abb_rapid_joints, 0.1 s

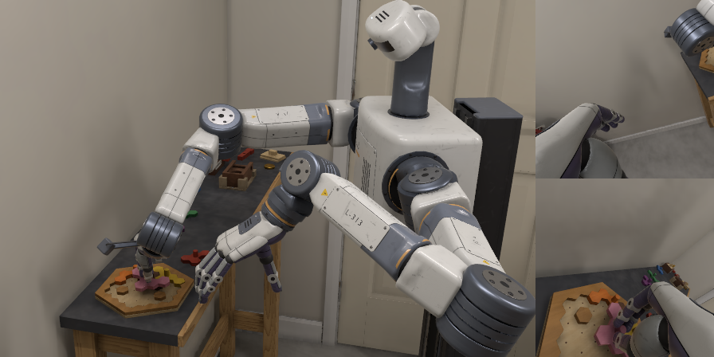R joints 90 -2 -113 68 73 -113 146, 576 -66 912, 2 -24 -97, 20 -95 24, 4, tips 15 36 124, 23 54 126, 6 56 125, -10 42 60, -22 40 54. L joints 73 86 -50 141 76 -84 55, 401 300 1090, 0 0 -100, -100 0 0, 96, tips 15 12 123, 21 -106 124, 4 -106 125, -13 -107 122, -28 -104 102. Torso joints 697. Base. Camera 473 1265 1672, -11 -92 -38, -99 11 2
T_ROB_R: MoveAbsJ [90.2,-1.9,-113.1,68.5,73.0,-112.6,146.0], vmax, fine, tool0;
T_ROB_R: g_MoveTo 4.2;
T_ROB_R: Set_thumb [15.1,36.2,124.5];
T_ROB_R: Set_index [23.4,54.4,126.0];
T_ROB_R: Set_middle [6.1,56.4,125.2];
T_ROB_R: Set_ring [-10.3,41.6,60.2];
T_ROB_R: Set_little [-21.6,40.2,54.4];
T_ROB_L: MoveAbsJ [72.6,85.6,-50.2,140.9,76.4,-83.8,54.8], vmax, fine, tool0;
T_ROB_L: g_MoveTo 96.0;
T_ROB_L: Set_thumb [15.1,12.0,123.1];
T_ROB_L: Set_index [21.1,-105.7,124.2];
T_ROB_L: Set_middle [4.0,-106.2,125.3];
T_ROB_L: Set_ring [-12.5,-106.9,121.5];
T_ROB_L: Set_little [-28.1,-104.4,102.2];
Set_torso [696.7];
Set_base [0.0,0.0,0.0];

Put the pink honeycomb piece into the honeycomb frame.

T_ROB_R: MoveAbsJ [89.2,-2.1,-113.3,67.9,72.4,-112.1,146.2], vmax, fine, tool0;
T_ROB_R: g_MoveTo 0.0;
T_ROB_R: Set_thumb [15.3,41.2,123.1];
T_ROB_R: Set_index [23.1,52.1,125.3];
T_ROB_R: Set_middle [6.5,54.4,124.9];
T_ROB_R: Set_ring [-10.4,41.8,60.0];
T_ROB_R: Set_little [-21.2,40.1,54.2];
T_ROB_L: MoveAbsJ [72.6,85.6,-50.2,141.0,76.4,-83.8,54.8], vmax, fine, tool0;
Set_base [-0.2,0.1,0.0];
